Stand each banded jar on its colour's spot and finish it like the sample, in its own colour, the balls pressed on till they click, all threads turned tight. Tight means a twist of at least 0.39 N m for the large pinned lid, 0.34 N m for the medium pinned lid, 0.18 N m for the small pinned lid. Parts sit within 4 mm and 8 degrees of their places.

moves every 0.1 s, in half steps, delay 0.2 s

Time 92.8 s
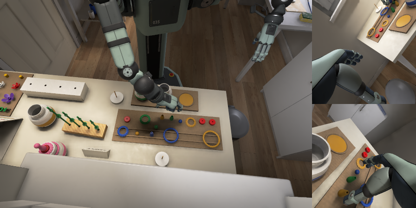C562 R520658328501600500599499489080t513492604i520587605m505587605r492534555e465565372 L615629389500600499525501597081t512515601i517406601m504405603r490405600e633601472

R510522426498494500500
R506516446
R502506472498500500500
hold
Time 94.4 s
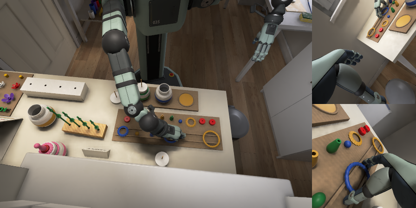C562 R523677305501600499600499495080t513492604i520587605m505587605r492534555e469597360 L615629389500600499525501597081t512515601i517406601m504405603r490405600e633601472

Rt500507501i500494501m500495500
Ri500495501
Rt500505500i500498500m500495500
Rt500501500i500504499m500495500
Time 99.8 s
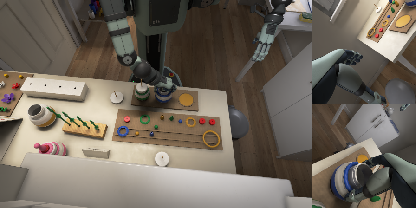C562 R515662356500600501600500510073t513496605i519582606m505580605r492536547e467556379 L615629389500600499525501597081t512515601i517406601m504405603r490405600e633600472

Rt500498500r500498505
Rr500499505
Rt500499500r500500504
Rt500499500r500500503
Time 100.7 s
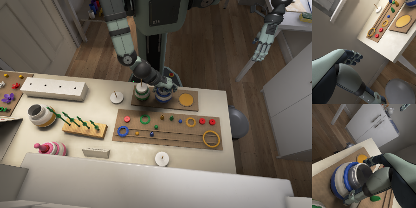C562 R515662356500600501600500510080t513492604i520587605m505587605r492534555e467556379 L615629389500600499525501597081t512515601i517406601m504405603r490405600e633600472

R497454467500512500500t500504501
R496476434500522500500t500508502i500497501m500497500r500500499
R495492421500528498500t500499500i500499500m500501500r500500501
R495500419500532498500t500502501i500497501m500498500r500500499
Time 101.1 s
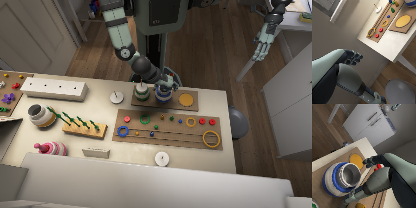C562 R515653351500600501600500503079t513494605i520586605m505586605r492534555e465552383 L615629390500600498525501597081t512515601i517406601m504405603r490405600e633600472

R495502423498534500500t500497499i500501500m500499500r500500501
R494504425498536500500t500501500m500499500
R495504423498536500500t500505501i500501500m500498500r500500499
R495506423498534500500t500509501i500498500m500496500r500500497
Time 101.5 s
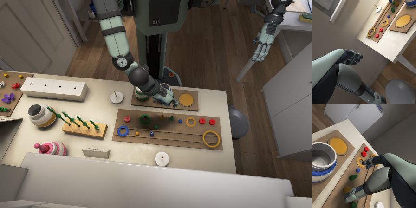C562 R514653332501600501598499479076t513495605i520583606m505584605r492534555e463557378 L615629389500600499525501597081t512515601i517406601m504405603r490405600e633600472

R496508423498534500500t500508501
R496508423498534500500t500494499i500502499m500502500r500500501
R496506423498534500500i500503499
R494506425498534500500
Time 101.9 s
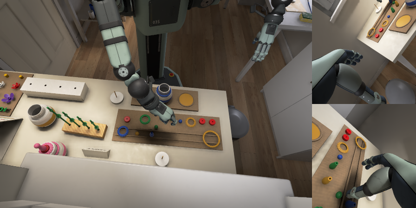C562 R514655315501600500588499453066t513503606i520582606m505581605r492534553e464563374 L615629389500600499525501597081t512515601i517406601m504405603r490405600e633601472

R494508425498534500500
R496508423498534500500
R496508423498534500500
R496510427498532500500
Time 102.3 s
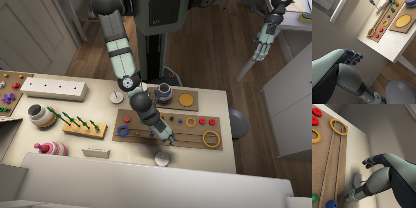C562 R513657297501600499573499432078t513494605i520585605m505585605r492534555e467571369 L615629389500600499525501597081t512515601i517406601m504405603r490405600e633601472

R495508438500520500500
R496504452500508500500
R497502475
hold
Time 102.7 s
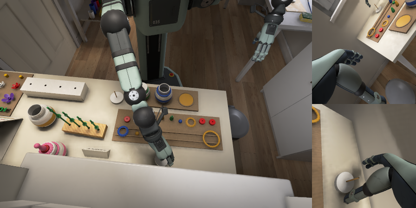C562 R513659282501600500558499419078t513494605i520585605m505585605r492534555e471583364 L615629389500600499525501597081t512515601i517406601m504405603r490405600e633601472

hold
hold
R497520503498500502500
R497542503
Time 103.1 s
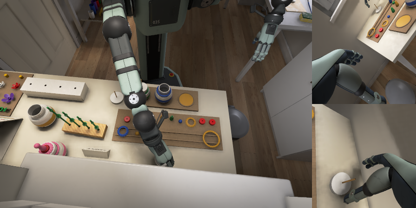C562 R513659280501600499558499419078t513494605i520585605m505585605r492534555e472587363 L615629389500600499525501597081t512515601i517406601m504405603r490405600e633601472

R497556503
R498558502
R497552503
R497544503
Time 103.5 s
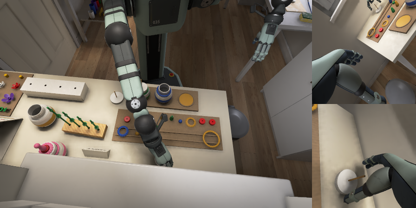C562 R513669280500600499558499419078t513494605i520585605m505585605r492534555e473592362 L615629389500600499525501597081t512515601i517406601m504405603r490405600e633601472

R497534503
R500522502
R500510502
hold
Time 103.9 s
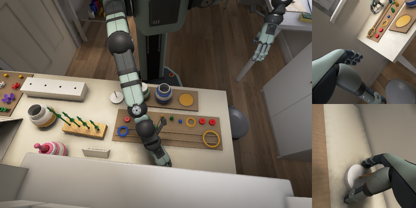C562 R513678280500600499558499419078t513494605i520585605m505585605r492534555e473599361 L615629389500600499525501597081t512515601i517406601m504405603r490405600e633601472

hold
Rt500501500i500498500m500499500
Rt500504500i500495500m500495500
Rt500504500i500495500
Rt500504500i500495500m500495500
Rt500504500i500495500m500495500
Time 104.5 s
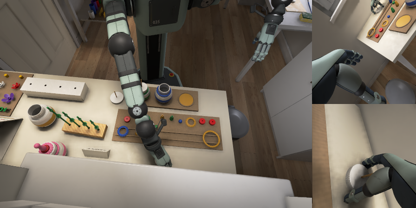C562 R513679280500600499558499419075t513495605i520582605m505583605r492534555e473601360 L615629389500600499525501597081t512515601i517406601m504405603r490405600e633601472

Rt500504500i500495500m500495500
Rt500504500i500495500m500495500
Rt500504500i500495500m500495500
Rt500503500i500495500m500495500
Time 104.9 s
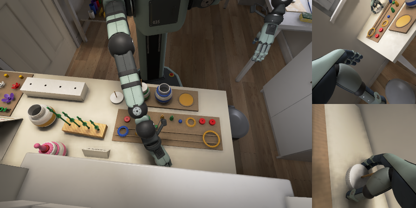C562 R513679280500600499558499419061t513501605i520575605m505576605r492534555e473601360 L615629389500600499525501597081t512515601i517406601m504405603r490405600e633601472

Rt500499500i500499500m500495500
Rt500503500i500499500m500499500
Rt500511500i500496500m500497499r500500498
Rt501519500i499492500m500494499
Rm500492499r500500497
Rt501518499i499490500m500491499
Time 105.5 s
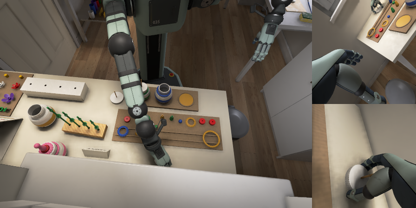C562 R513679280500600499558499419057t513503605i520572605m505573605r492534555e473601360 L615629389500600499525501597081t512515601i517406601m504405603r490405600e633601472

Rr500500498
Ri499490499r500500498
Rr500500498
hold
R497494503r500500498 L494500501t500502499i500498499m500498499r500498499
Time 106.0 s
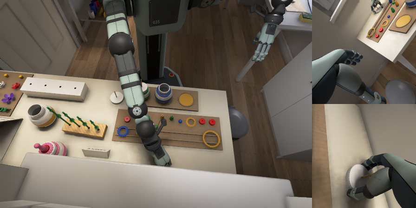C562 R513679280501600499558499419054t513505605i520571605m505572605r492534551e473601360 L615629389500600499525501597081t512515601i517406601m504405603r490405600e633601472

R497474514 L475508492501498504500t500505497i500494496m500495496r500495496
R498454528498496500500 L452516483503496513500t500506497i500494496m500494496r500494496
R499452543498482500500t500518499r500501499 L439522478505494522500
R499460553500468500500 L433526477506492530500e500492480
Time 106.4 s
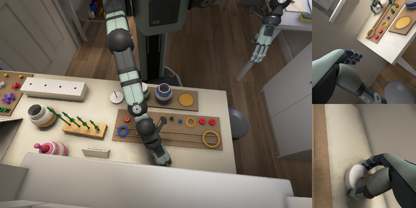C562 R513675282501600498558498419054t513504605i520571605m505572605r492534549e473597361 L611631387497600499524501597081t512518599i517403599m504402601r490402598e633600471

R498464557502464500500 L430526474507492534500e503498478
R500466557502462500500 L432526475507492534500
R500468557502462500500r500501499 L432526475505490534500
R499470559502462500500 L432526475502490535500
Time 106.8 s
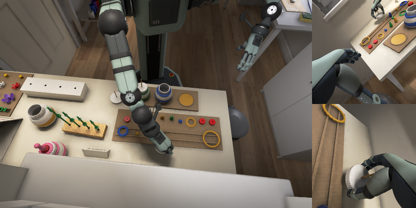C562 R513666293501600498576498435054t512504605i520571605m505572605r492535548e470583364 L596636382475597504518500598081t512521598i517400597m504399599r490399596e634598468

R499470559500462500500 L432526475502490535500
R499472559500462500500 L431528477504490536500
R501472560502462500500 L432528475502490535500
R501474562502464500500 L434528475500490535500
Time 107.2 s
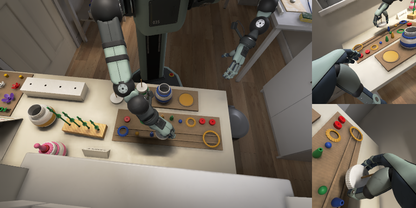C562 R514660306501600498591499459054t512504605i520571605m505572605r492536547e467574367 L580642376450587505511501599081t512521597i517400597m504399599r490399596e634597463

R501476562502464500500 L434528475500490535500
R501476562502462500500 L432528475500490535500
R501478562500462500500 L432530475500490535500
R500480564500462500500 L432530475499490534500
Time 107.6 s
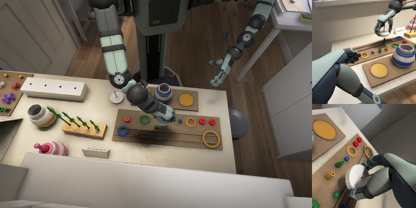C562 R514655319501600499599499487054t512504605i520571605m505572605r492536547e465567371 L565648370429570502504501600081t512521597i517400597m504399599r490399596e634597455

R500482564502462500500 L432530475499490534500
R500484564502464500500 L432530475499490534500
R500488564500464500500 L432530475497490534500
R500490566500462500500 L434528475497490530500
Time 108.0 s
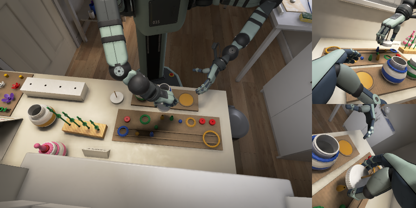C562 R515651333501600499599500516054t512504605i520571605m505572605r492536547e466562375 L549655364413549498497500600081t512521597i517400597m504399599r490399596e632601441

R500494566502462500500 L441524479498494518500
R500498564502466500500 L454518484498498508500
R501502562500476500500 L473510492
R502506556500488500500
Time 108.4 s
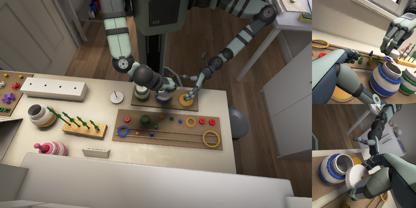C562 R515649347501600499590500543054t512504605i520571605m505572605r492536547e469557379 L535660358405532493493501600081t512521597i517400597m504399599r490399596e626612426

R500504535
hold
hold
hold
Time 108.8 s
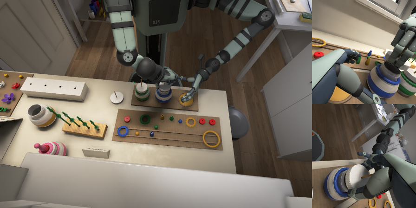C562 R515650356500600499586500551054t512504605i520571605m505572605r492536547e472554383 L533661358405531492492501600081t512521597i517400597m504399599r490399596e624613423

L498498502
hold
R499506504500498500500
R501520504
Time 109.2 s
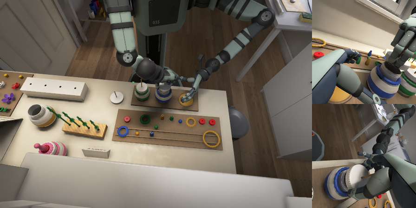C562 R515650356500600499586500551054t512504605i520571605m505572605r492536547e472554382 L533661357405531492492501600081t512521597i517400597m504399599r490399596e624613423

R501530504
R500528502
R500520502
hold
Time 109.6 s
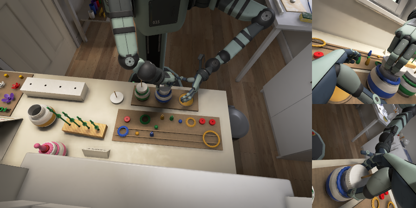C562 R516655357500600499586500552054t512504605i520571605m505572605r492536547e474556381 L533661357405531492492501600081t512521597i517400597m504399599r490399596e624613423

hold
R498502502
hold
L486506499500498500500
L462516494498498500500
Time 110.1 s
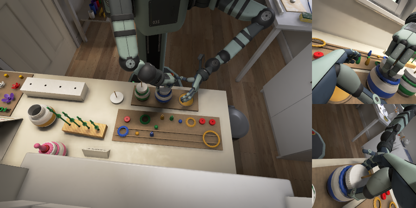C562 R516657357501600499586500552054t512504605i520571605m505572605r492536547e474558380 L533661358405531492492501600081t512521597i517400597m504399599r490399596e624613423

L443520491
L434522492
L442518495
L455514498
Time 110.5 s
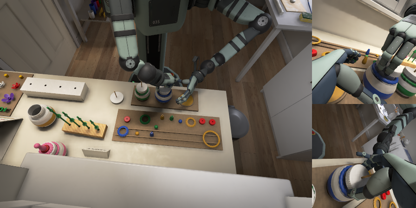C562 R516657357501600499586500551054t512504605i520571605m505572605r492536547e474558380 L526664356405531492492502600081t512521597i517400597m504399599r490399596e620617417

L471508500
hold
hold
hold
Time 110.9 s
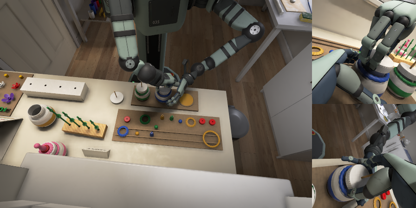C562 R515657357501600499586500552054t512504605i520571605m505572605r492536547e474558380 L516667355405531491491502600081t512521597i517400597m504399599r490399596e613621410

L500498502t500496502i500502502m500504502r500504503
Lt500495503i500504503m500506504r500506503
Li500504503r500506503
Li500506503m500505503r500506503
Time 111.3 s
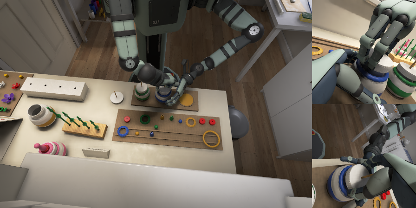C562 R515657357501600499586500551054t512504605i520571605m505572605r492536547e474558380 L516667355405531491491502600081t512520598i517401598m504401600r490401597e613622410

Li500506504m500506503
Lt501499500i500506503m500506502r500504502
Lt500496502i500505503m500505502r500504502
Lt500494503i500505502m500505501r500504501
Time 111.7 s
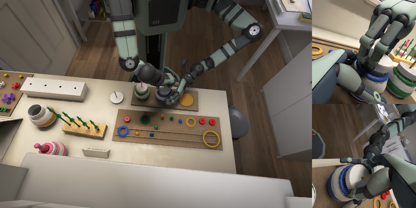C562 R515657357501600499586500551054t512504605i520571605m505572605r492536547e474558380 L516667355405531491491502600081t512516601i517407602m504408604r490407600e613621410

Lm500504501r500503501
Lt500494502i500503501m500505500r500505500
Lt500495502i500504501m499500500r500506500
Li500506500
